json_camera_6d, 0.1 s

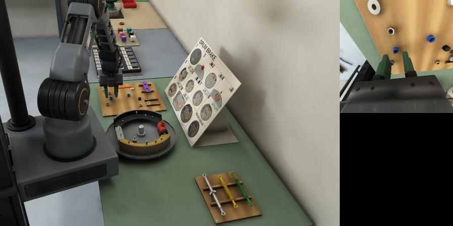R -253 -85 1464, -7 83 55, 96 -10 26, 30. Base. Camera 807, 7 -83 -56
{"arm": {"position": [-0.253, -0.085, 1.464], "rotation": [-0.266, -0.551, 0.791, 0.962, -0.096, 0.257], "gripper": 0.030}, "base": [0.000, 0.000, 0.000]}

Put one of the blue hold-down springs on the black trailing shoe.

{"arm": {"position": [-0.253, -0.076, 1.471], "rotation": [-0.265, -0.551, 0.792, 0.962, -0.095, 0.256], "gripper": 0.030}, "base": [0.000, 0.000, 0.000]}
